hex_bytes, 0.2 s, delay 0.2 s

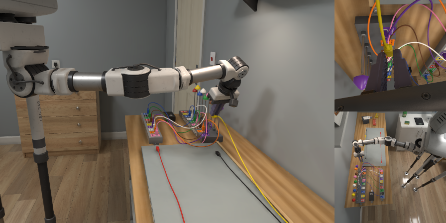R 203 288 1006, -20 87 46, -91 0 -41, 11. Base. Camera 442, 1 28 96, 100 -3 0

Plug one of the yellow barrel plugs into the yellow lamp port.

5507158CB776A6D59AFFF800800800
